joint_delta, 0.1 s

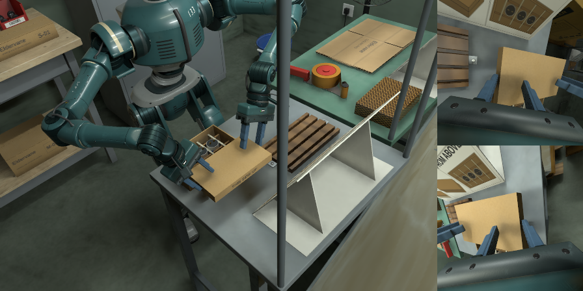R joints 71 57 -67 91 -82 74 25, 530 -245 117, 17 45 -88, 12 -89 -44, 50. L joints 100 15 -108 85 -79 47 66, 524 -59 117, 19 -44 -88, -6 -90 44, 51. Torso joints 396. Base. Camera 1148 -584 890, -61 40 -69, 63 77 -11

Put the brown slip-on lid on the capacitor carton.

R500548511576522507532499 L537514496574492497566499 B500500500
